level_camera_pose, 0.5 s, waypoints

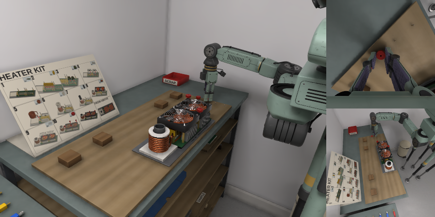R 252 473 1177, 0 100 0, 22 0 -98, 22. Base. Camera 514, 2 42 91, 100 -4 0
R563618544500600500522500402022 B500500500

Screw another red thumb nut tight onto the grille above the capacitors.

R561609542500600500531500405013 B499500500
